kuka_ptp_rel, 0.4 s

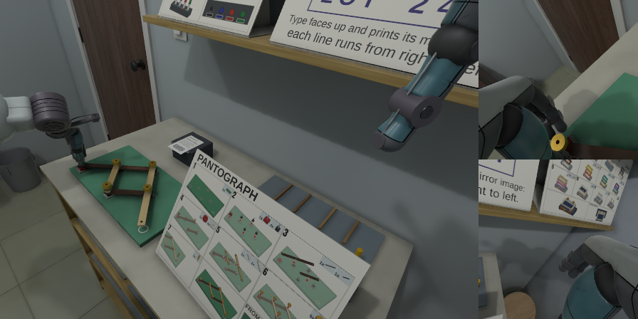R joints 149 38 -81 117 -92 115 -78, 590 -99 522, 0 -1 -100, 87 -50 0, 119, tips 21 -14 152, 30 130 154, 6 130 155. L joints 132 123 -114 123 40 -86 95, 312 762 67, 0 0 -100, -2 -100 0, 27, tips 21 -34 153, 33 -82 155, 9 -82 154. Torso joints 434. Base. Camera 334 -136 609, 48 66 -58, 83 -56 6

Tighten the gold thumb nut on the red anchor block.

R: PTP_REL {A1 0.03, A2 0.03, A3 0.03, A4 0.06, A5 0.04, A6 0.02, A7 0.03}
L: PTP_REL {A1 -0.04, A2 0.13, A3 0.10, A4 0.12, A5 0.01, A6 -0.02, A7 -0.05}
L: GRIP(16.8)
L: SET_thumb({thumb_x 0.0, thumb_y -4.3, thumb_z 0.0})
L: SET_index({index_x 0.0, index_y 6.5, index_z 0.0})
L: SET_middle({middle_x 0.0, middle_y 5.2, middle_z 0.0})
